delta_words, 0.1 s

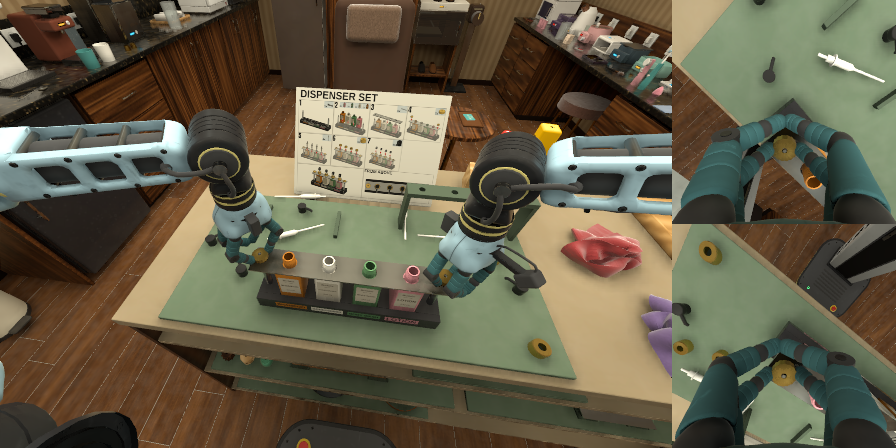R 200 393 217, 5 100 -8, -87 0 -49, 0, tips 19 -9 127, 19 3 125, -19 18 131, -19 -18 130. L -154 391 293, -6 100 6, 75 0 66, 0, tips 19 7 128, 19 -5 127, -19 -17 131, -19 19 131. Base. Camera 546, 0 74 67, 100 0 0

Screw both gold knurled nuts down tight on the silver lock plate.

R left 10 up 1 near 1 cw 32t500506497i500492495m500475488r500524489 L right 7 away 3 cw 24t500497499i500505498m500518493r500482493 B500500500
